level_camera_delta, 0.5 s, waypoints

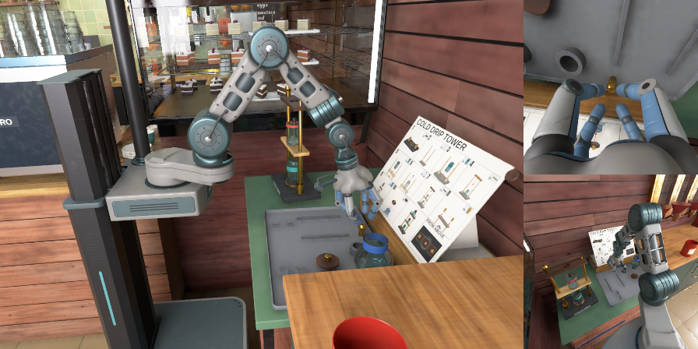R 270 549 920, 29 96 -4, 54 -13 83, 34, tips 0 -26 158, 26 0 158, 0 26 158, -27 0 158. Camera 625, -2 41 91, 100 4 0

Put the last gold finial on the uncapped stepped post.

R502537501500501500501t500500500i501500500m500501500r500500500
